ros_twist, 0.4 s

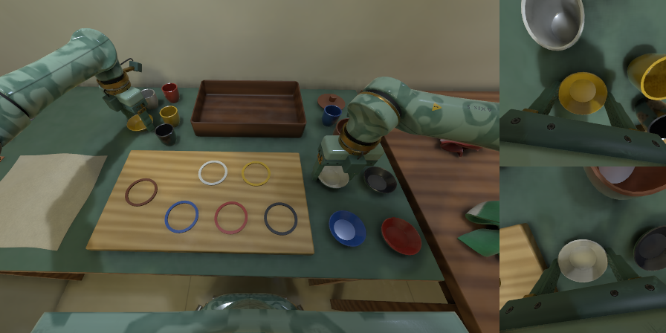R 444 -209 24, -1 1 -100, 0 -100 -1, 77. L 642 342 18, 0 0 -100, -50 -86 0, 76. Base. Head 0 56. Camera 191 0 439, 56 0 -83, 0 -100 0

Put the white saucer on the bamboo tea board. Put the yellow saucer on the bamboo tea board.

right_twist: {linear: {x: 0.002, y: 0.045, z: 0.118}, angular: {x: 0.00, y: 0.00, z: 0.02}}
right_gripper: {position: 0.074}
left_twist: {linear: {x: 0.000, y: 0.000, z: 0.000}, angular: {x: 0.00, y: 0.00, z: 0.00}}
left_gripper: {position: 0.072}
cmd_vel: {linear: {x: 0.000, y: 0.000}, angular: {z: 0.000}}
head: {pan: 0.00, tilt: 0.00}
